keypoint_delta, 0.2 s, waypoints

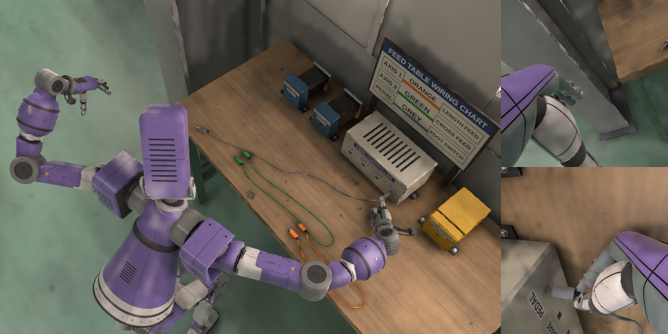R 458 1515 743, 5 -2 100, 4 100 2, 0, tips 14 41 125, 19 57 126, 6 44 69, -10 40 61. L -565 1342 1053, 0 100 0, -61 0 -79, 96, tips 15 12 123, 21 -106 124, 4 -106 125, -13 -107 122. Base. Camera 1565, 0 86 50, 100 1 0

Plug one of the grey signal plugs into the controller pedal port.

R517497512503494500503503501t504527488i502475488m500500496r500501496 L502501501500499500500499500 B500500500
